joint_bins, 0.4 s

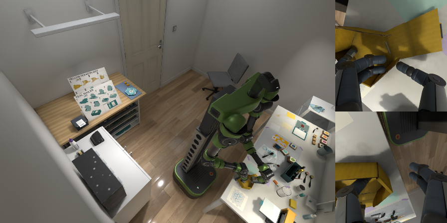R joints -44 -8 89 -18 -54 -114, 339 51 790, -17 29 -94, -97 15 22, 78, tips 0 -47 146, 12 48 147, -12 48 146. L joints -14 5 74 -19 -68 -120, 470 122 783, -24 -20 -95, 72 62 -31, 19, tips 0 19 130, 12 -18 130, -12 -18 130. Torso joints 743. Base. Camera 182 -910 2278, -44 48 -76, 65 75 10

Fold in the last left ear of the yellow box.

128 128 128 128 128 128 172 128 127 128 128 128 128 128 128 128 125 127 129 120 108 182 39 128 128 128 128 128 128 128 128 128 128 128 128 128
